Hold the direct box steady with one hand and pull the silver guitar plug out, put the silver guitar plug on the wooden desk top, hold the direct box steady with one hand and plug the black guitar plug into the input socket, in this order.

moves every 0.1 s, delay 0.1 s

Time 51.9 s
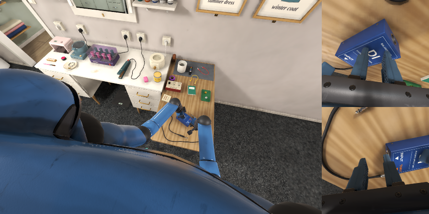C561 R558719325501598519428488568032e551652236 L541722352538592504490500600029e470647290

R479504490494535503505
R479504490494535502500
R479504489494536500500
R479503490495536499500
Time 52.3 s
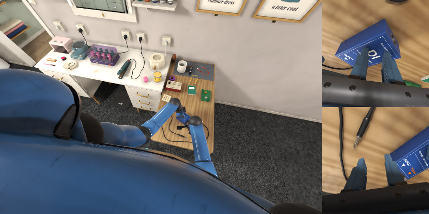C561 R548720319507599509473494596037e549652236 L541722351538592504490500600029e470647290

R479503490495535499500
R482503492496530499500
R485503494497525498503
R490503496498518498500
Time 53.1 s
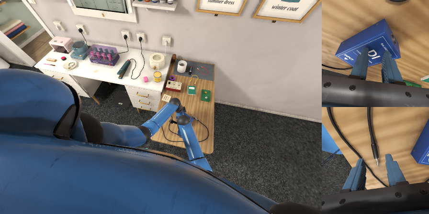C561 R536721312513599495536500593040e546651239 L541722351538592504490500600029e470647290

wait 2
R501507502499500500497
R501513502499500500493
R501519503
R501523503500500500497
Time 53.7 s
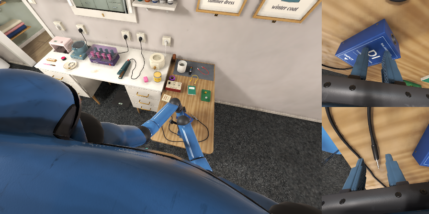C561 R536724312513599495536500593035e546651240 L541722351538592504490500600029e470647290

R501522502
R501518502
R501512502
R501508502
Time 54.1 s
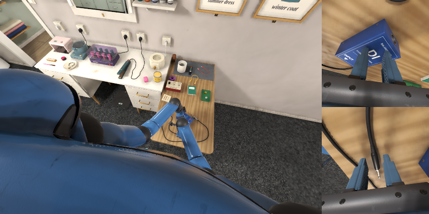C561 R536732312513599495536500593032e546651242 L541722351538592504490500600029e470647290

hold
hold
hold
R501502503499500501468
hold
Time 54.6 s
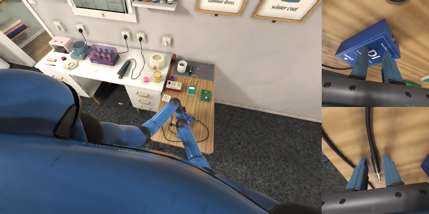C561 R536734312513599495536500593032e546651242 L541722351538592504490500600029e470647290

R501501503500500500500
hold
R501502502
hold
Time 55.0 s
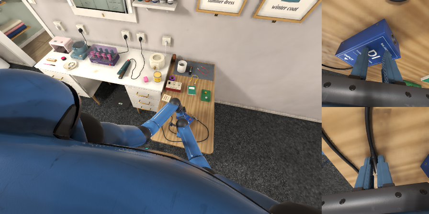C561 R536734312513599495536500593012e546651242 L541722351538592504490500600029e470647290

hold
hold
R502499502499498500500
R504496501499495500500
R510493502500490501500
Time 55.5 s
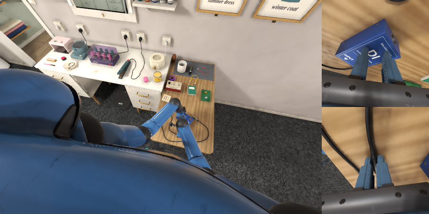C561 R536733312513599495534500594011e546651242 L541722351538592504490500600029e470647290

R516492502500484501500
R523493503499478501500
R530494504499473501500
R534496505500469501500
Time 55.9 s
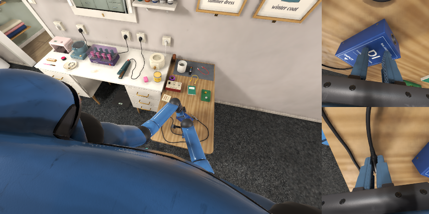C561 R544729312512599498506501600011e548652238 L541722351538592504490500600029e470647290

R536498505500468501500
R536499505500468500500
R536499505500468499500
R533500506500467498500
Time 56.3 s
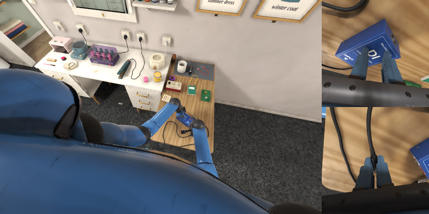C561 R560727313510599505459500591011e550652234 L541722351538592504490500600029e470647290

R529499509500467497500
R523500511499468496500
R518501513498468495500
R514501515497468494500
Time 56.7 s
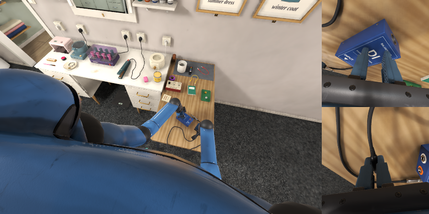C561 R571727316511599510421503561011e551652234 L541722351538592504490500600029e470647290

R511501517497468493500
R508502516498468493500
R505502514498468494500
R502502510499469494500
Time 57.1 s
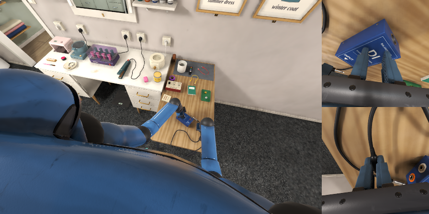C561 R575727322516598513402514516011e552651238 L541722351538592504490500600029e470647290

R499504506501469493500
R495504502503469493500
R492503501504470493500
R491504500504470492500
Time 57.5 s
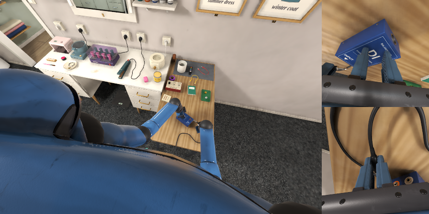C561 R574727323517596524408524470011e551652235 L541722351538592504490500600029e470647290

R491505500504471491500
R491505501503475491500
R492504503503480492500
R493504504502486495500
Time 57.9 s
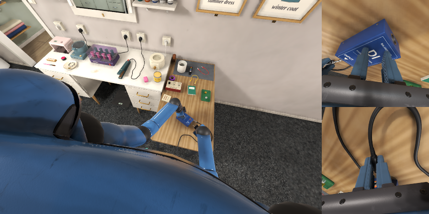C561 R569728323518591537431538438011e550653227 L541722351538592504490500600029e470647290

R494505505501492498500
R496505505500497499500
R498504505
hold
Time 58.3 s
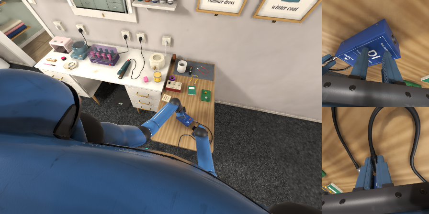C561 R566729324518590540440542432011e550653225 L541722351538592504490500600029e470647290

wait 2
R501501503
R499501504500499500500
R498501505
R497502506
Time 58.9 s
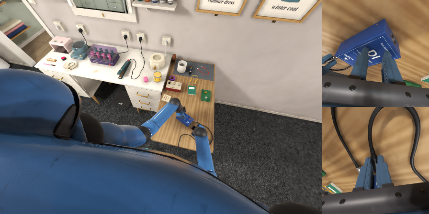C561 R566729324517590540440542432011e550653226 L541722351538592504490500600029e470647290

R497502506
R497502506
R497501507
R496502507
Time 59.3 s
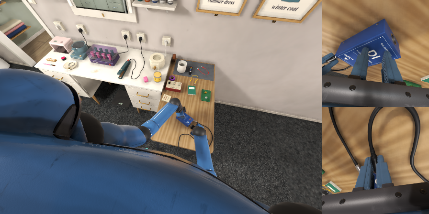C561 R564729326517590541440542432011e550653227 L541722351538592504490500600029e470647290

R496502506
R497502506
R496502507
R496502507
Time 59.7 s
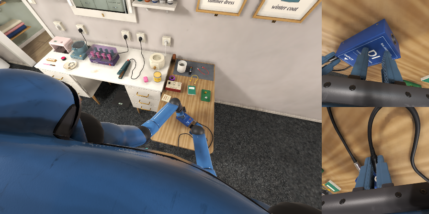C561 R562729327518590540440542432011e550652229 L541722352538592504490500600029e470647290

R496502507
R495502507
R494502508
R493502510
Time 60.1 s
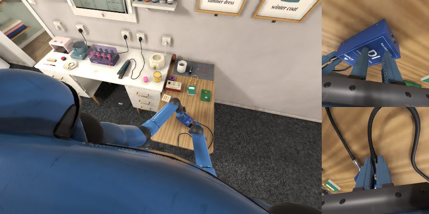C561 R561729329518590540440543432011e550652230 L541722352538592504490500600029e470647291

R493502511
R493502510
R493502510
R494502509
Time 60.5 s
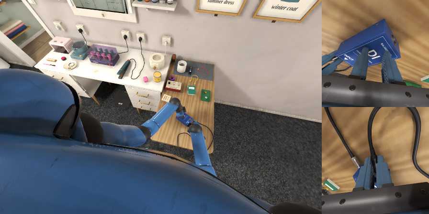C561 R559729330518590540440542432011e549652232 L541722352538592504490500600029e470647291

hold
hold
R499502504
R503502501
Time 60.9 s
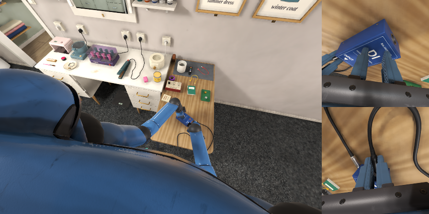C561 R559729331519590540440542432011e549652232 L540722352538593504490500600029e470647291

R503502501
hold
hold
R502502501500500501517
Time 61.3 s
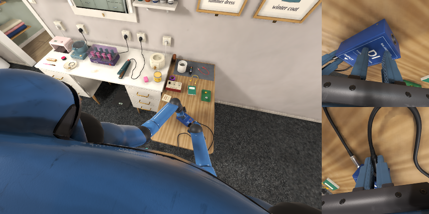C561 R560729330518590540440542432011e550652231 L541722351539592504491500600029e470647290

hold
hold
hold
hold
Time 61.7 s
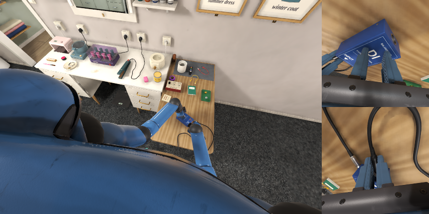C561 R560729330517590541440542432017e550652231 L541722351538592504491500600029e470647290

hold
R501500501 L499515499
R501496499 L499509499
R501489495499500500503 L499498499
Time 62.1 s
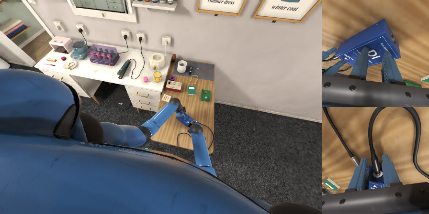C561 R560729329517590541440542432028e550652230 L541722351538592504490500600029e470647290

R502482489 L498482498
R503475482500500500515 L493467497501500500510
R506471476500500501500 L484462494
R508472474499500501512 L476465491501500501525
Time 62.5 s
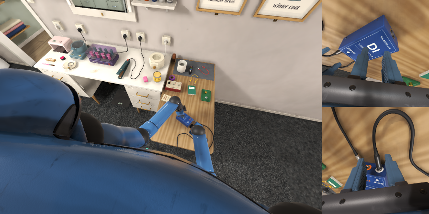C561 R560721322517590540439541432043e549652220 L539714349537593504490500600029e466648285

R510475475499500501500 L470470491
R509480481499500501504 L472477492501500501511
R506487488 L479485495
R503494493 L488492497
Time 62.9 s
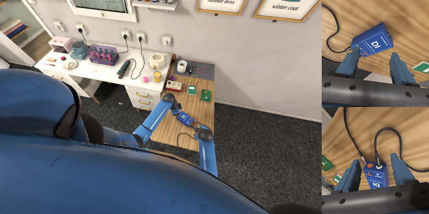C561 R564710313515591539439540431060e548652211 L527701346537593505490498600060e459651278

hold
L499500499
hold
R500500500
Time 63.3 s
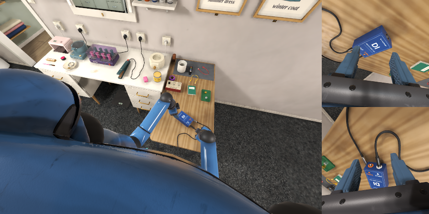C561 R565708311515591539439539431060e547651209 L524698345536593506490498600060e458651276

hold
R500500500
hold
hold
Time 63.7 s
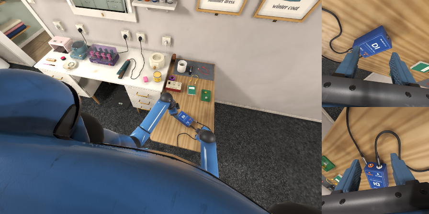C561 R565708311515591539439539431060e547651209 L524698345536593505490498600060e458651276

hold
hold
hold
hold
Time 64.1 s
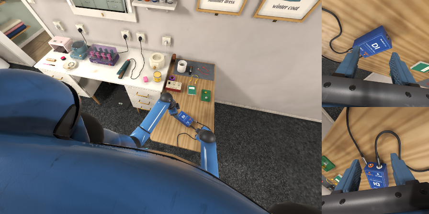C561 R565708311515591539439539431060e547651209 L524699345536593505490498600060e458651276

done
